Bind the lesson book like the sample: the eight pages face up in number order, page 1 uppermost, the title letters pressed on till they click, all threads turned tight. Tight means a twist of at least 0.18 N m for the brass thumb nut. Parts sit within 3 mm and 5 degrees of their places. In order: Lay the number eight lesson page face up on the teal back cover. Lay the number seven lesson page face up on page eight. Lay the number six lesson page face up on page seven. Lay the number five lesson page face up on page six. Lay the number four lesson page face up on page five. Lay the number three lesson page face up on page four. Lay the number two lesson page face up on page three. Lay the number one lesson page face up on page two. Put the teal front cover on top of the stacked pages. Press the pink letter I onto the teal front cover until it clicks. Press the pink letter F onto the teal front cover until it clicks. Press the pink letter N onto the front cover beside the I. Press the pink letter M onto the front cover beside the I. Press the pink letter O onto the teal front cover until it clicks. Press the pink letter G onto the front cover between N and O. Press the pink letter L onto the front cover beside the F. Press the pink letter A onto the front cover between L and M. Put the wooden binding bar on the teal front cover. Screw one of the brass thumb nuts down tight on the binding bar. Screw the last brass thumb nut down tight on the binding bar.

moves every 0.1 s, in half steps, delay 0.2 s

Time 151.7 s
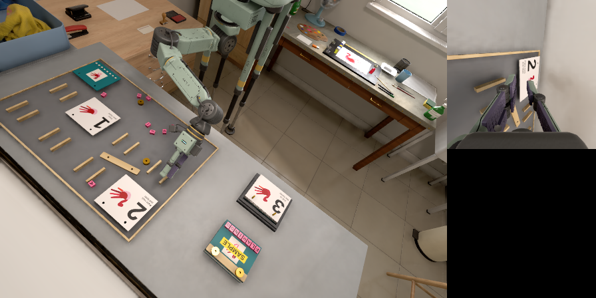C553 R489672336455566440461425447020e476632454

R478534484
R494518492500500500500
hold
hold
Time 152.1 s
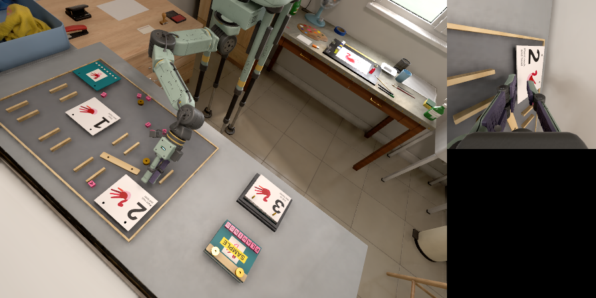C553 R483678333456567441460426446020e476636454

hold
hold
R493508495
R487518489500498500500
R486524485
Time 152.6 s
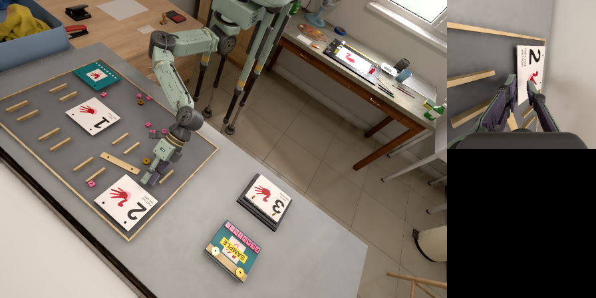C553 R483678333456567441460426446020e476636453

R488520485
R488518485
R488516485
R491512488
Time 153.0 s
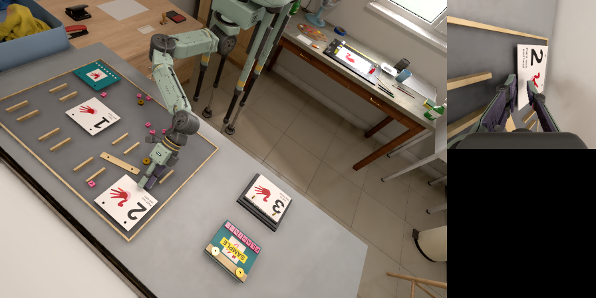C553 R480682330456567440460426445020e477639452

R494504492
hold
R499500497
R498500499500500500480
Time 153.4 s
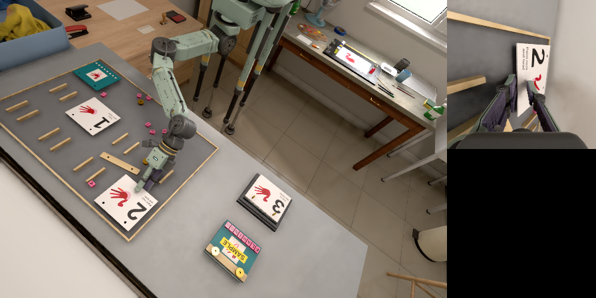C553 R479684328456567440460426445020e478640451

hold
hold
hold
hold
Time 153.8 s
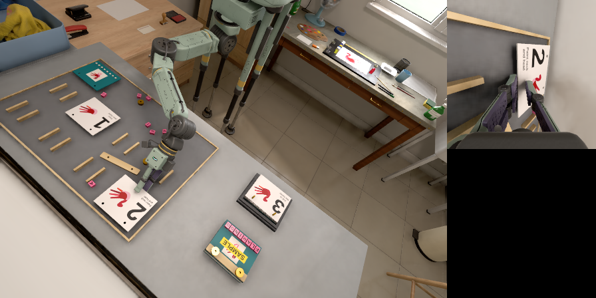C553 R478684328456567440460426445009e478640451

hold
hold
hold
hold
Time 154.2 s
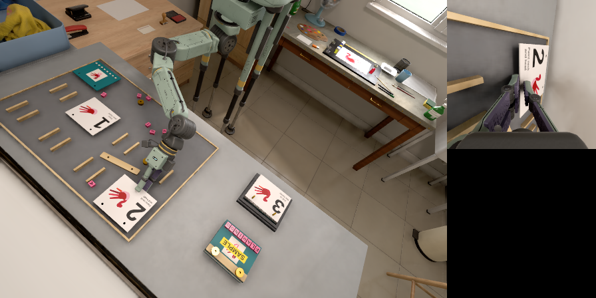C553 R478684328456567440461425446007e478640451

R500480500502500501500
R500450500500500500500e504468499
R502420501500500500500
R508406501497500501500
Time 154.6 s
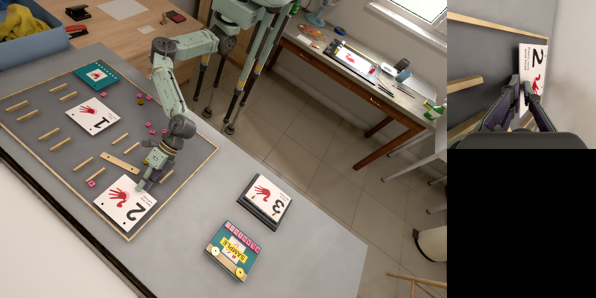C553 R478681328456566439461425446006e478637451

R535410504497500503500
R565432508497500503500
R590460510494502504500e524468485
R602482511494502504500
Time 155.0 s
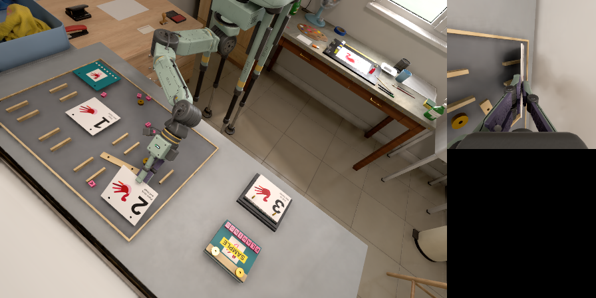C553 R483663328455564438462423448002e480629451

R606494512496500505500
R605498514497500503500
R610496513495502502500e542490472
R608496513495502502500e549488469
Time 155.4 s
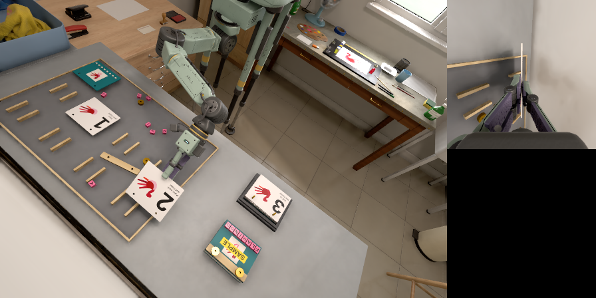C553 R504659331453561436464421451002e487626446

R610496513496500505500e554490468
R605498514496500505500e556494469
R606498512495500502500e560496468
R610496513495500502500
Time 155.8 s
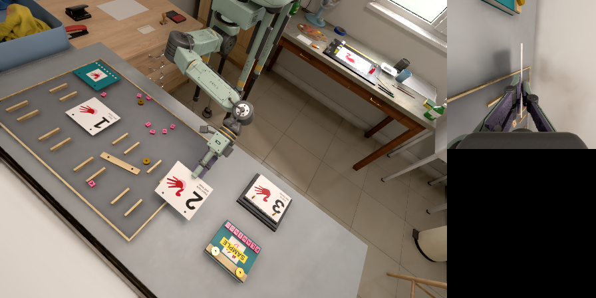C553 R527658333451557434466418454002e498624440

R610494513495502502500
R608496513496502505500
R606498512496500505500e579498475
R610496513494500504500e584498479
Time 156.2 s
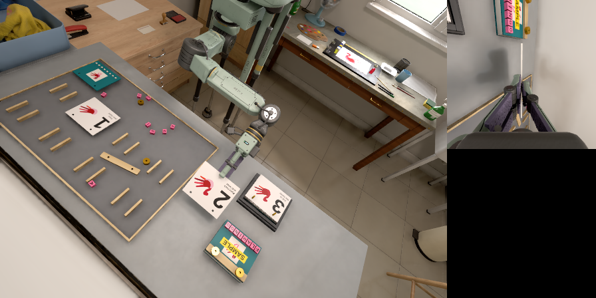C553 R552657336449553433468415457002e512624433

R607496515492500504500e585502481
R607498515492500504500e591506483
R605504514491500507500e593510488
R606510512486500510500e598516492
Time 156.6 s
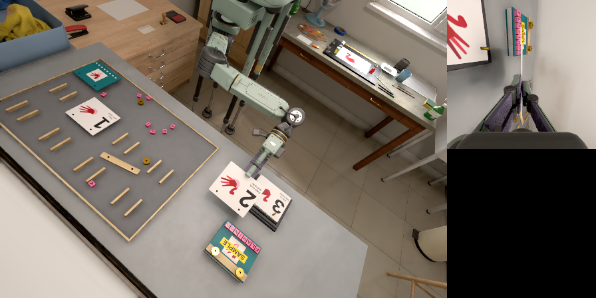C553 R572657338447549431470413461002e531625428

R602522511479500516500
R588530510474500520500
R581538510471498522500
R568542507472500520500
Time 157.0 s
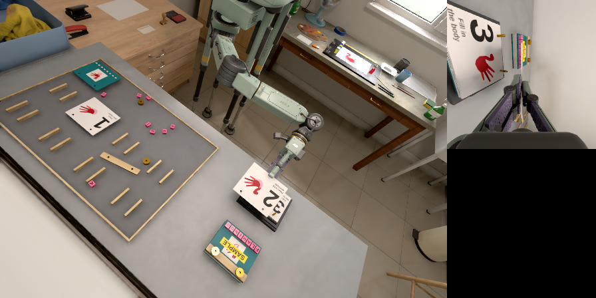C553 R596661341442533426480406474002e551630427

R547546506480500514500
R524544504488498509500
R508528501
R502512501
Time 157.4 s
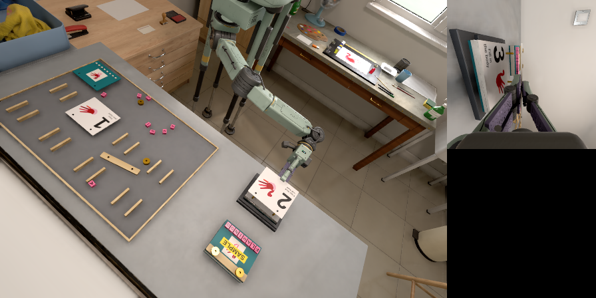C553 R606670342439515422491401488002e564639428

hold
hold
R498500499500502500500
hold
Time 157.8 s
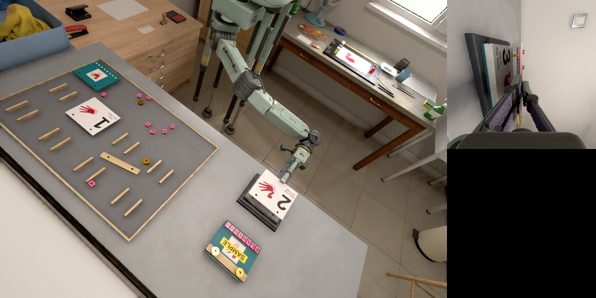C553 R607671342440515421491401488002e564640428

hold
R500506500
R500514500
R502518501
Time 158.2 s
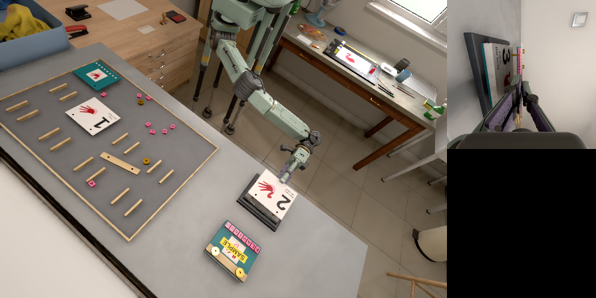C553 R607672342439515422491401488002e565641428

R502520501e508508501
R500524500e508506501
R500526500
R500518500
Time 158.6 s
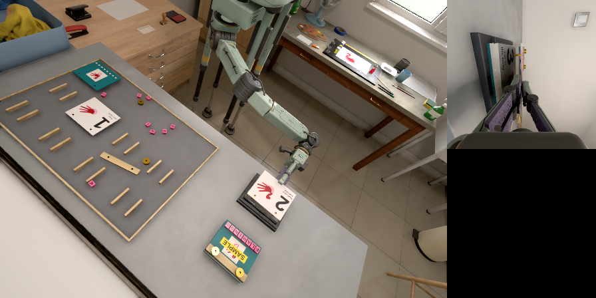C553 R607676342439514422491401489002e566642428

hold
hold
hold
R502498501509500493500
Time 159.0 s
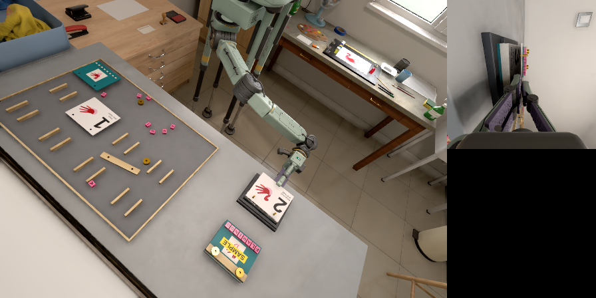C553 R607678342439515422491401488002e566643428

R502494501520500486500
R502490501526500480500
R501492503529500478500
R501494503526498480500
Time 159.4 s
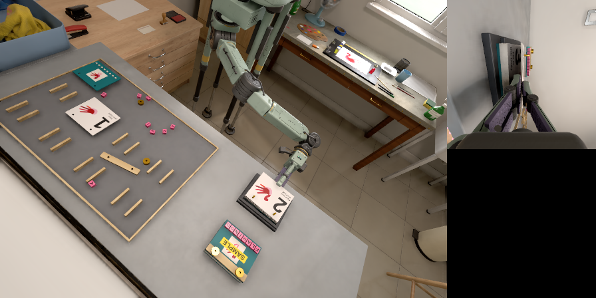C553 R607677342441531425481405476002e564641428

R501494503523500483500
R500496500517500489500
hold
hold
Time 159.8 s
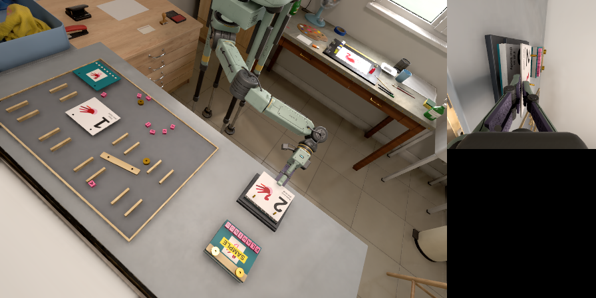C553 R607676342446546430472411463003e561639427

R501496503491500507500
R501490503479498516500
R503484503471498522500e513496505
R503482503471498522500
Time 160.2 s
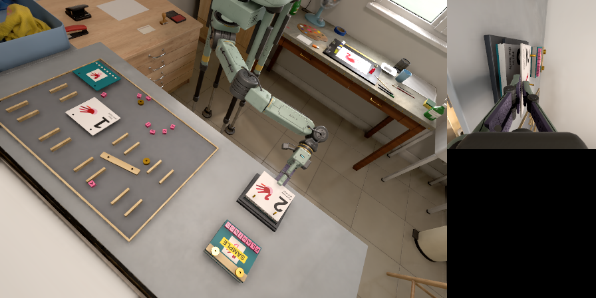C553 R607675342444538427477408470002e561639427

R501484503474498519500
R499494502480500514500
R499504502488500511500
R500512500
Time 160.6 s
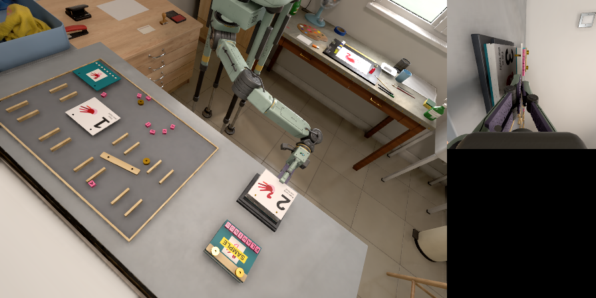C553 R607672343441517421490401487002e564639428

R498518499
R500520500
R500516500
hold
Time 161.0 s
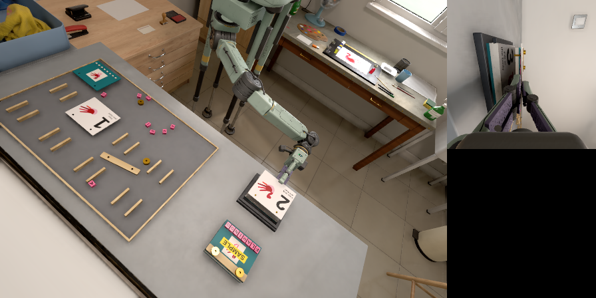C553 R607675343440513421492401489002e565642428

hold
hold
R500488500
R500476500
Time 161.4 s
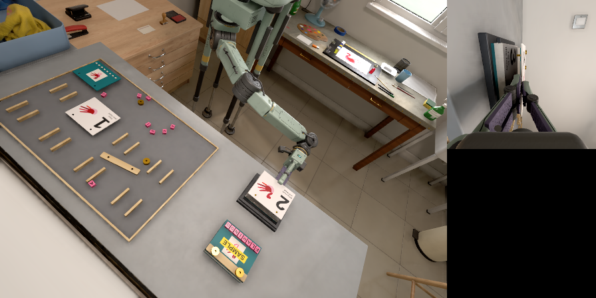C553 R607676343440513421492401489002e565642428

R500478500
R501492503
R502504501
R500508500
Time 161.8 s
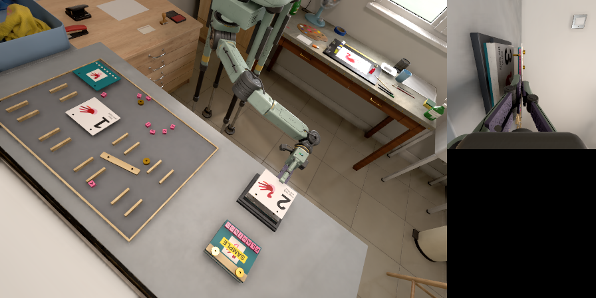C553 R607673343440514421492401488002e564640428

R500516500
R500520500
R500514500
hold
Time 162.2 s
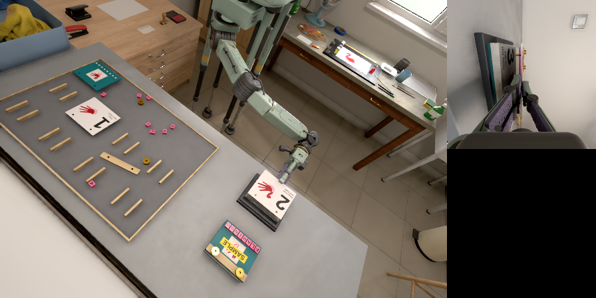C553 R607676343440514421492401489002e565642428

hold
R500500500
hold
R500504500
R500512500
R500514500e504502501
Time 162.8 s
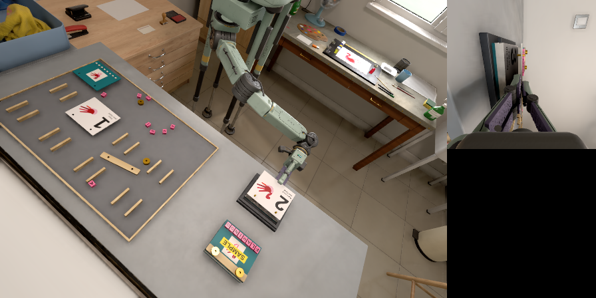C553 R607676343440514421492401489002e565643428

hold
hold
hold
R499486497
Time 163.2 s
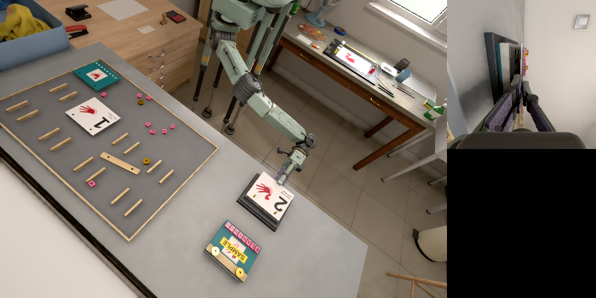C553 R607678343440514421492401489002e565643428

R499472497
R497466497
R497476497
R497492497
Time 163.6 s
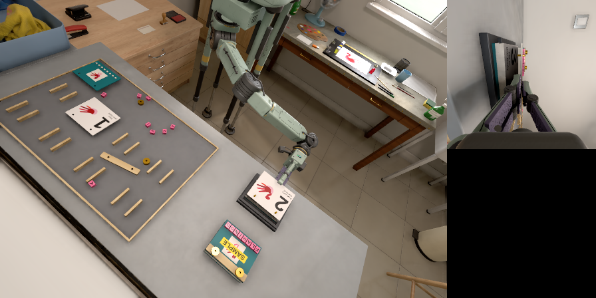C553 R607675343440514421492401489002e565641428

R500508500
R500518500
R500522500
R500516500
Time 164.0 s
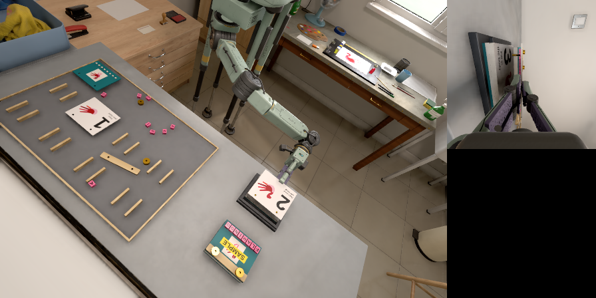C553 R607674343440514421492401489002e565641428

R500508500
hold
hold
R502488501
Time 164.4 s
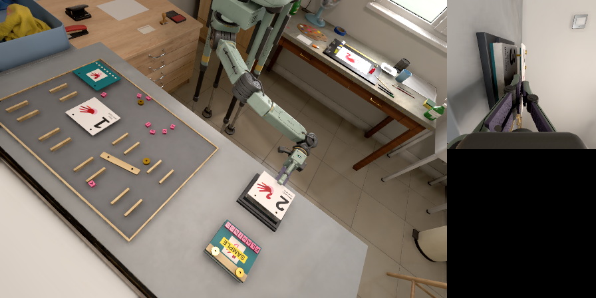C553 R607676343440513421492401489002e565642428

R503478499
R503478499
R502490501
R502502501
R502510501
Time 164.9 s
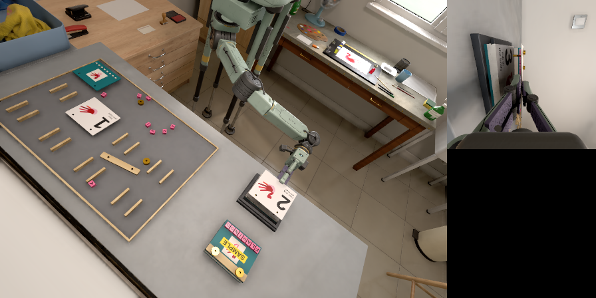C553 R607673343440514421492401488002e565641428

R500516500e504504501
R500520500e504506501
R500514500e502504501
hold
